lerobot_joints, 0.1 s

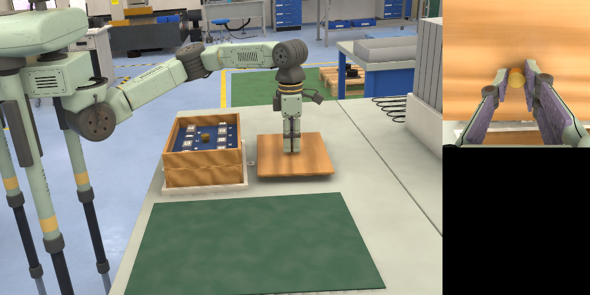R joints -40 106 85 85 74 96 -44, 782 -42 897, -1 0 -100, -5 -100 0, 22. Torso joints 576. Base. Camera 654 -1160 1357, -5 92 -38, 100 3 -8
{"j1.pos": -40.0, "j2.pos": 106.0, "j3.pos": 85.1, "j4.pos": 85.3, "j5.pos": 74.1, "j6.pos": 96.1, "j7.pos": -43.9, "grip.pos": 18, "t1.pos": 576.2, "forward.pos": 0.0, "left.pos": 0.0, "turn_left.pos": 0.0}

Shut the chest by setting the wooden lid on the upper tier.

{"j1.pos": -39.2, "j2.pos": 108.1, "j3.pos": 81.8, "j4.pos": 82.3, "j5.pos": 72.8, "j6.pos": 100.2, "j7.pos": -43.0, "grip.pos": 0, "t1.pos": 577.6, "forward.pos": 0.1, "left.pos": 0.0, "turn_left.pos": 0.0}
